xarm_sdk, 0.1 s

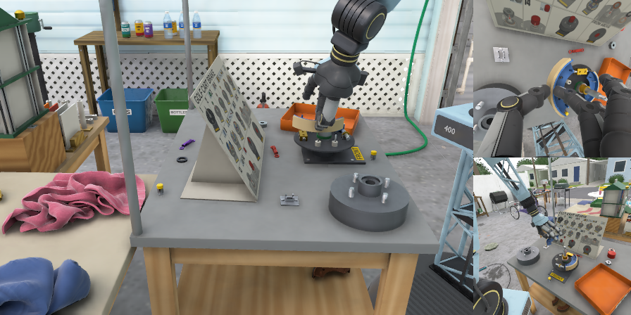R 561 -118 176, 0 -38 -93, -44 -83 34, 2, tips 0 -14 175, 30 95 176, 0 11 178, -30 95 176. Base. Camera 1135 708 555, -35 -83 -44, -92 39 -1
arm.set_servo_cartesian([560.9, -118.5, 176.0, 159.9, -9.5, -24.7])
arm.set_gripper_position(11)
arm.move_thumb(0.0, -14.4, 175.2)
arm.move_index(30.3, 95.3, 175.9)
arm.move_middle(0.0, 10.9, 177.7)
arm.move_ring(-30.3, 95.2, 176.0)
base.move(0.0, 0.0, 0.0)

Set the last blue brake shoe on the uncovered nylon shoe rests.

arm.set_servo_cartesian([517.5, -151.2, 175.0, 159.4, -9.5, -23.6])
arm.set_gripper_position(0)
arm.move_thumb(0.0, 2.7, 167.0)
arm.move_index(30.3, 95.4, 175.8)
arm.move_middle(0.0, -16.0, 162.6)
arm.move_ring(-30.3, 94.9, 176.1)
base.move(0.1, 0.0, 0.0)
